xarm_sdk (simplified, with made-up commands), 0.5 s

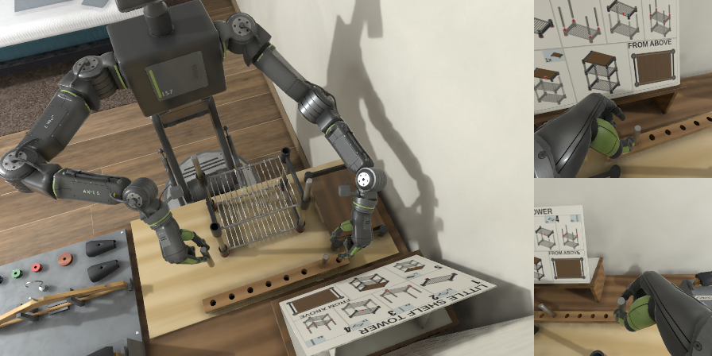R 597 -107 291, 22 58 -79, 93 -36 0, 3, tips 15 33 124, 17 57 125, 7 44 63, -10 42 57, -22 41 51. L 696 246 176, -3 -57 -82, -100 6 -1, 22, tips 15 -21 124, 15 -73 125, 6 -43 74, -10 -40 66, -22 -39 59. Base. Camera 916 -64 1208, -44 18 -88, 40 92 -1
right.set_servo_cartesian([596.8, -107.5, 290.8, 180.0, -38.1, 68.8])
right.set_gripper_position(26)
right.move_thumb(15.2, 32.9, 123.9)
right.move_index(16.7, 57.4, 125.4)
right.move_middle(6.7, 44.4, 63.2)
right.move_ring(-10.2, 41.5, 56.7)
right.move_little(-21.7, 41.4, 51.3)
left.set_servo_cartesian([696.2, 246.4, 176.1, -179.5, -34.9, -93.5])
left.set_gripper_position(191)
left.move_thumb(15.0, -21.2, 124.3)
left.move_index(15.3, -72.5, 125.4)
left.move_middle(6.1, -43.1, 74.5)
left.move_ring(-9.8, -40.5, 65.9)
left.move_little(-21.5, -39.0, 59.3)
base.move(0.0, 0.0, 0.0)

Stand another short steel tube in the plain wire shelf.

right.set_servo_cartesian([532.1, -66.5, 366.5, 180.0, -38.2, 67.1])
right.set_gripper_position(0)
right.move_thumb(17.1, 49.2, 118.9)
right.move_index(18.9, 41.2, 119.2)
right.move_middle(6.7, 45.1, 62.7)
right.move_ring(-10.6, 41.8, 56.6)
right.move_little(-21.3, 41.3, 51.0)
left.set_servo_cartesian([701.3, 237.3, 148.2, -180.1, -36.0, -91.5])
left.set_gripper_position(189)
left.move_thumb(14.9, -21.3, 124.3)
left.move_index(15.2, -72.1, 125.3)
left.move_middle(6.1, -43.1, 74.6)
left.move_ring(-9.8, -40.5, 66.1)
left.move_little(-21.3, -39.0, 59.3)
base.move(-0.1, 0.1, 0.0)
